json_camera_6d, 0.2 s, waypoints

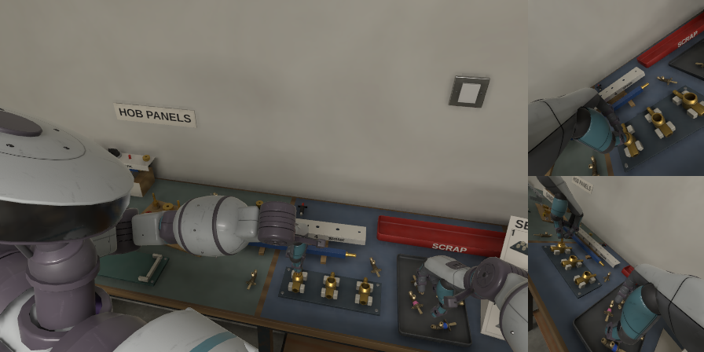R 398 294 1028, -5 75 66, -19 -66 73, 28, tips 21 24 153, 22 91 155, 9 54 93. L 84 234 1139, 2 85 53, -26 52 -81, 0, tips 31 -50 153, 31 -68 152, 8 -44 93. Base. Camera 954, -3 -81 -59
{"right": {"position": [0.398, 0.294, 1.028], "rotation": [-0.981, 0.086, -0.176, -0.189, -0.658, 0.729], "gripper": 0.028, "thumb": [0.021, 0.024, 0.153], "index": [0.022, 0.091, 0.155], "middle": [0.009, 0.054, 0.093]}, "left": {"position": [0.084, 0.234, 1.139], "rotation": [0.964, 0.127, -0.232, -0.264, 0.519, -0.813], "gripper": 0.000, "thumb": [0.031, -0.050, 0.153], "index": [0.031, -0.068, 0.152], "middle": [0.008, -0.044, 0.093]}, "base": [0.000, 0.000, 0.000]}

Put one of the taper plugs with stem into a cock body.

{"right": {"position": [0.398, 0.294, 1.028], "rotation": [-0.981, 0.086, -0.176, -0.189, -0.658, 0.729], "gripper": 0.027, "thumb": [0.021, 0.025, 0.153], "index": [0.022, 0.091, 0.155], "middle": [0.009, 0.055, 0.093]}, "left": {"position": [0.084, 0.239, 1.143], "rotation": [0.964, 0.126, -0.232, -0.264, 0.519, -0.813], "gripper": 0.000, "thumb": [0.033, -0.066, 0.147], "index": [0.030, -0.057, 0.146], "middle": [0.008, -0.044, 0.092]}, "base": [0.000, 0.000, 0.000]}
